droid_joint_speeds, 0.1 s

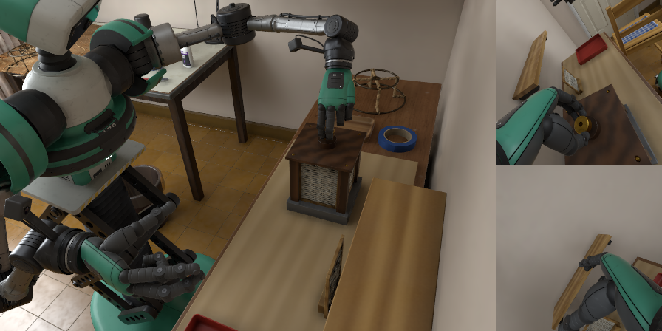R joints 5 24 19 138 -139 47 -85, 509 -256 1144, 66 75 9, 75 -65 -10, 96, tips 15 -12 123, 23 106 124, 6 106 125, -10 40 67, -22 39 60. L joints 104 47 -90 69 124 -77 -60, 583 219 1029, 1 1 -100, -18 98 1, 24, tips 14 -27 124, 24 -66 125, 6 -66 125, -9 -40 60, -21 -39 54. Torso joints 242. Base. Camera 771 -498 1533, -39 67 -63, 90 43 -10

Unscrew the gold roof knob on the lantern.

[0.00, 0.00, -0.01, 0.01, -0.01, 0.01, 0.01, 0.00, 0.000, 0.000, 0.000, 0.000, 0.000, 0.000, 0.000, 0.000, 0.000, 0.000, 0.000, 0.000, 0.000, 0.000, 0.000, 0.42, 0.45, -0.47, 1.04, -1.15, 0.93, 2.55, 0.91, 0.005, 0.014, 0.007, 0.005, -0.012, 0.002, 0.000, 0.000, 0.000, 0.001, -0.009, -0.017, -0.002, -0.011, -0.020, 0.000, 0.000, 0.000, 0.00]
